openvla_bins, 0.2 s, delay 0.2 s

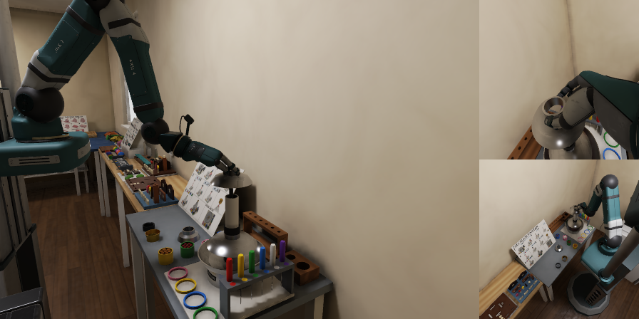R -27 30 833, 62 50 61, 61 17 -77, 29, tips 15 16 124, 15 75 125, 6 44 63. Base. Camera 564, 0 -98 -22

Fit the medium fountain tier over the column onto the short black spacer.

128 140 131 128 128 128 36 128 128 128 128 128 128 128 128 128 128 128 128
